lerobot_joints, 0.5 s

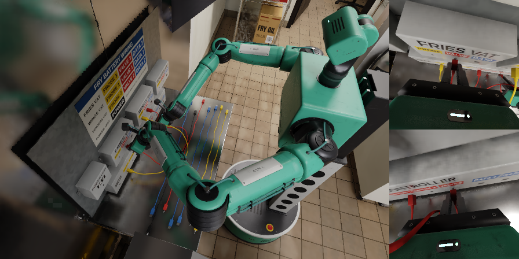R joints 84 7 -117 74 -131 56 -88, 731 20 62, 60 -1 -80, -1 -100 0, 14. L joints 99 46 -114 97 59 -51 66, 732 274 207, 60 -1 -80, -1 -100 0, 14. Torso joints 640. Base. Camera 366 725 1043, 12 -60 -79, -96 -27 5
{"right_j1.pos": 84.4, "right_j2.pos": 6.5, "right_j3.pos": -116.9, "right_j4.pos": 74.3, "right_j5.pos": -131.0, "right_j6.pos": 55.7, "right_j7.pos": -87.8, "right_grip.pos": 12, "left_j1.pos": 99.4, "left_j2.pos": 46.1, "left_j3.pos": -114.5, "left_j4.pos": 96.8, "left_j5.pos": 59.1, "left_j6.pos": -50.6, "left_j7.pos": 65.7, "left_grip.pos": 13, "t1.pos": 639.5, "forward.pos": 0.0, "left.pos": 0.0, "turn_left.pos": 0.0}

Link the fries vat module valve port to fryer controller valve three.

{"right_j1.pos": 84.0, "right_j2.pos": 5.9, "right_j3.pos": -116.7, "right_j4.pos": 71.7, "right_j5.pos": -130.8, "right_j6.pos": 54.3, "right_j7.pos": -89.2, "right_grip.pos": 0, "left_j1.pos": 98.7, "left_j2.pos": 45.1, "left_j3.pos": -114.2, "left_j4.pos": 94.5, "left_j5.pos": 59.1, "left_j6.pos": -49.4, "left_j7.pos": 64.9, "left_grip.pos": 0, "t1.pos": 639.5, "forward.pos": 0.2, "left.pos": 0.0, "turn_left.pos": 0.0}
